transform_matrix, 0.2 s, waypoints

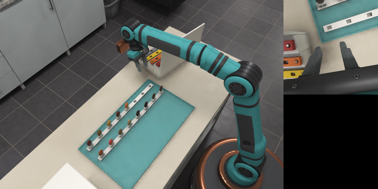R 766 144 139, -32 -2 -95, -6 100 0, 38. Base. Camera 150 753 1096, 42 -41 -81, -70 -72 0
matrix: -0.946 -0.057 -0.321 0.766 -0.052 0.998 -0.023 0.144 0.321 -0.005 -0.947 0.139; gripper: 0.038
base: 0.000 0.000 0.000

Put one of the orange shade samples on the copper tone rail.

matrix: -0.949 -0.023 -0.314 0.727 -0.021 1.000 -0.010 0.245 0.314 -0.003 -0.949 0.121
